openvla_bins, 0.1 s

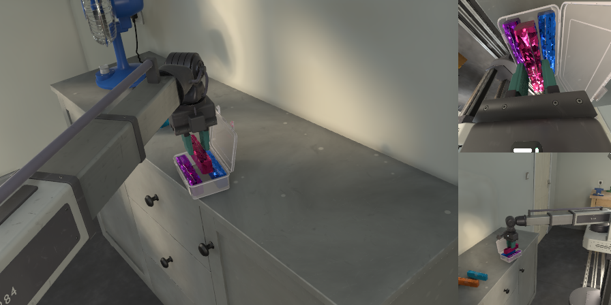R -73 -18 1077, 10 84 53, 93 -28 26, 27. Base. Camera 644, -10 -84 -53

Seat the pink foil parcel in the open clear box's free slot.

129 133 131 128 128 128 70 128 128 128
